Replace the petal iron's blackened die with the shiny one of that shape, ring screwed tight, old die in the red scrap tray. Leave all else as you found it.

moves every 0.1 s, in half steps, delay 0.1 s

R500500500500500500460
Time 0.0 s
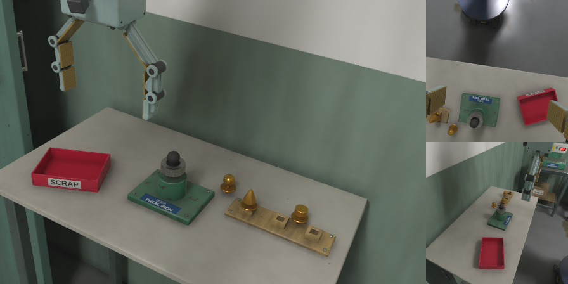C532 R459602442500600500411500545176e445444351

R509508509500508500460
R524520522500518500460
R540534534500526500500
R547540541500532500460
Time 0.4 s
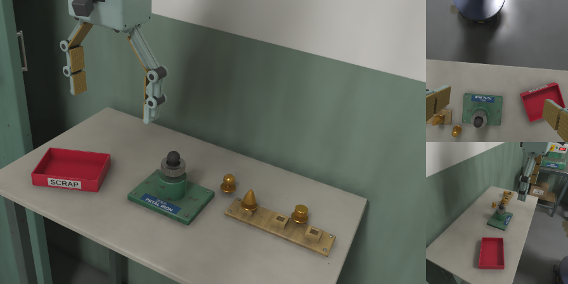C532 R463606446500600499417500556151e448447356

R549542545502536500460
R549544545502536500460
R551544543502536498460
R551542545502536498469
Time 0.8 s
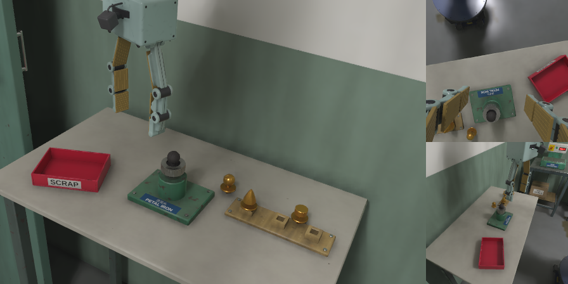C532 R475616457499600499438501578086e455456367

R551542545504536498500
R549542545504536498500
R544540540502532498500
R540534536502528498500
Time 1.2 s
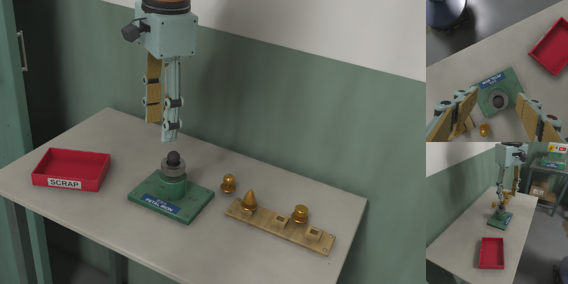C532 R484624465499600498457501590076e462465377

R527522523504518498500
R509508509504508498500
hold
R500498500
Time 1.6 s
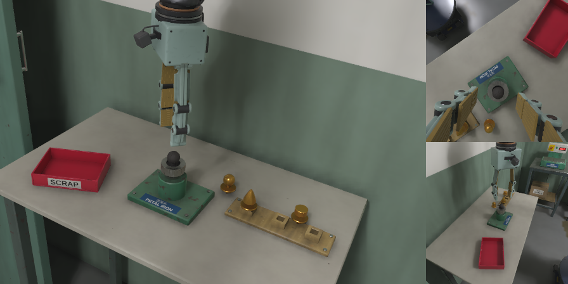C532 R488626468500600499465501594076e464468380

hold
R502514502502506500500
R503536506500520500500
R505556508500530500500
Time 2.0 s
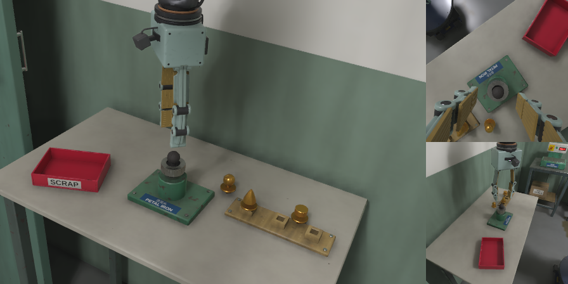C532 R488631469500600500474500597076e464469382

R505566506500534500500
R504568504502534500500
R502568502502534500500
R502558502502526500500
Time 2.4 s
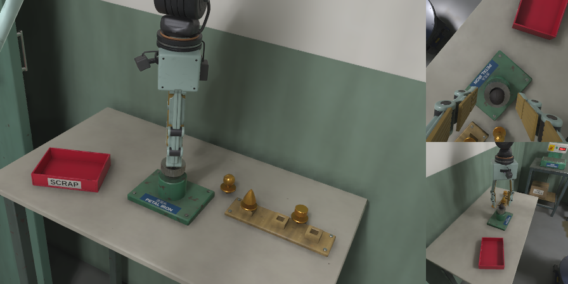C532 R489644470500600500496500600076e467477389

R502542500
R500522500
R498508498
hold
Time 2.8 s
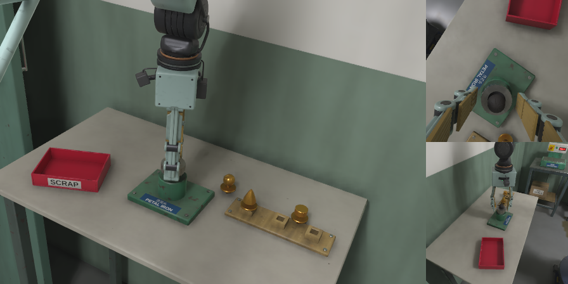C532 R489650470500600500502500600076e468480391

hold
R502500500500500500460
R502500500500498500460
R500500500500496500460
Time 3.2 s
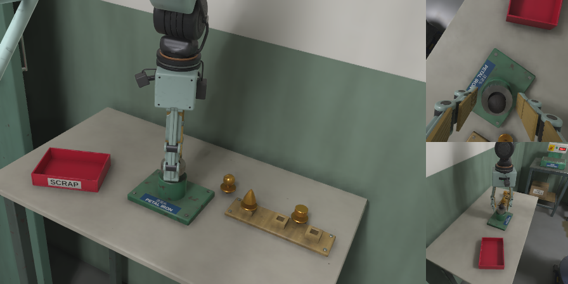C532 R489650470500600500501500600066e468480391

R498500500500494500460
R500500502500492500460
R500500500500486500490
R500500500500474500490
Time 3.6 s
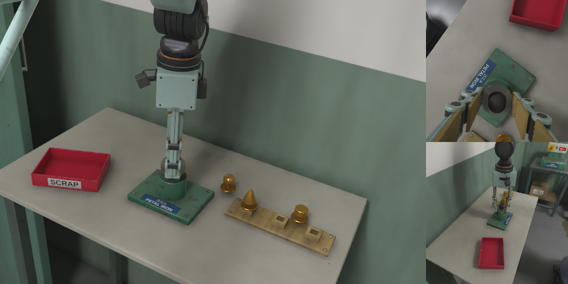C532 R489650470500600500494500600055e468480391

R500498500500450500490
R500498500500428498500
R500496500500420498500
R500494500500418498500
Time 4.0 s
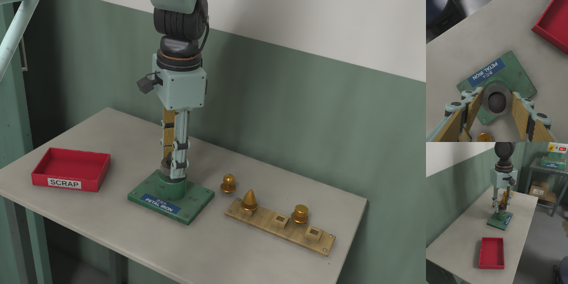C532 R489650470500600500443500582055e468480391

R500494500500418498500
R500492500500418498500
R500492500500418498500
R500492500500416498500
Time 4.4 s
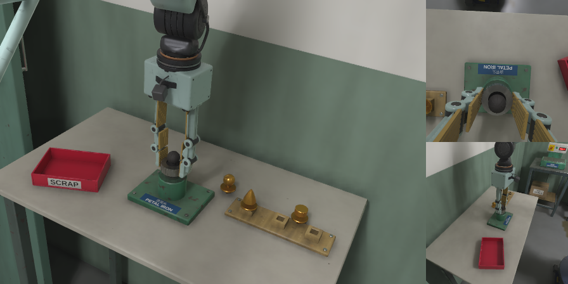C532 R489650470500600500409500541055e468480391

R500492500500416500500
R500492500500418500500
R500492500500418500500
R500492500500418500500
